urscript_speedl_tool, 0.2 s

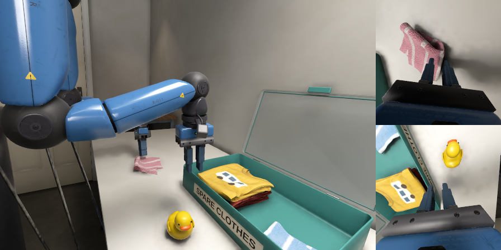R 32 227 467, 6 100 3, -94 7 -34, 22. L -204 349 833, 18 93 -32, -47 37 80, 24. Base. Camera 1169, 1 22 97, 100 -6 0

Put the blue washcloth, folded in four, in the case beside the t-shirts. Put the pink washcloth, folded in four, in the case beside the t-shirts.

speedl(in_tool([0.000, 0.000, 0.000, 0.00, 0.00, 0.00]), a=5) # right
rq_move(195) # right
speedl(in_tool([0.000, 0.012, -0.068, -0.12, -0.02, 0.01]), a=5) # left
rq_move(191) # left
set_base([0.000, 0.000, 0.00])
